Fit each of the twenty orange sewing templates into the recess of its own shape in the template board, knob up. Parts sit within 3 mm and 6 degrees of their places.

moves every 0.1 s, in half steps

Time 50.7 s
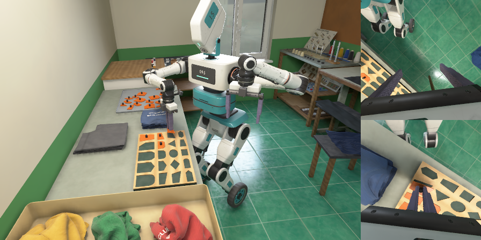C528 R477676555499600501550501413013e445615621 L568633498500600500588500453128e632599516

R499518498
R498508501
R499504503
hold
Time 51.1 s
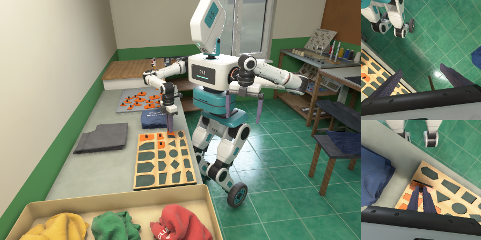C528 R477678554499600500550500413013e445616622 L568633498500600500588500453128e632599516

R500500500
hold
hold
R500510500500498500500
R500520500
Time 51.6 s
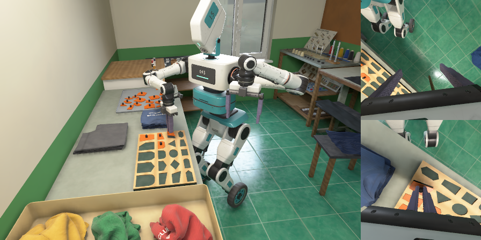C528 R477680554500600500550500414013e445616622 L568633498500600500588500453128e632599516

R500524500
R499520498
R500516500
R500510500
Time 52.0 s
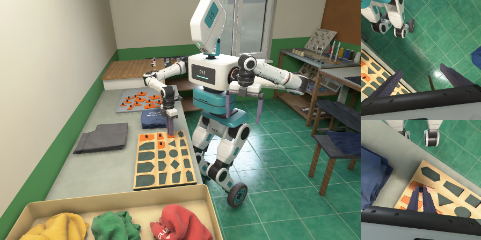C528 R477684554499600500550500414013e445619622 L568633498500600500588500453128e632599516

R500506500
hold
hold
R500502500500500500514
hold
